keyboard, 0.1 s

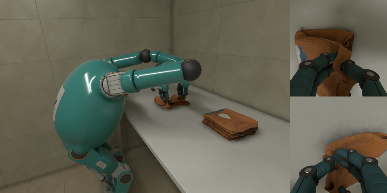R 114 417 1061, 14 95 29, -41 -21 88, 0, tips 0 -5 146, 12 5 147, -12 8 148. L 238 415 1115, -1 95 30, 39 28 -87, 0, tips 0 7 146, 12 -6 147, -12 -6 147. Base. Camera 490, -2 34 94, 100 5 0

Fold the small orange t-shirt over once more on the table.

R> d3 s5 i1 L> d2 s6
